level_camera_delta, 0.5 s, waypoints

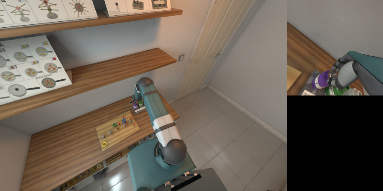R -106 899 671, 0 100 1, -35 -1 94, 24, tips 15 26 124, 21 64 125, 4 65 125. Base. Camera 1060, 0 76 65, 100 0 0

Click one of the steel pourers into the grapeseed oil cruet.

R501511500500500499485t502527491i499483494m501492497 B500500500
